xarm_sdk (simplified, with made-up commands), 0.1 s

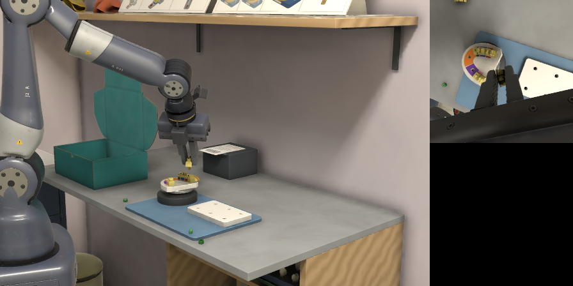R 454 35 125, 24 37 -90, 83 -55 0, 14. Camera 72 -1333 480, 30 93 -22, 95 -31 0
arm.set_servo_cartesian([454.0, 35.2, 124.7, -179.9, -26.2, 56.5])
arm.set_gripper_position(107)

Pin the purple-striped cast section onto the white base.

arm.set_servo_cartesian([441.5, 54.0, 121.5, -179.8, -27.7, 65.2])
arm.set_gripper_position(71)
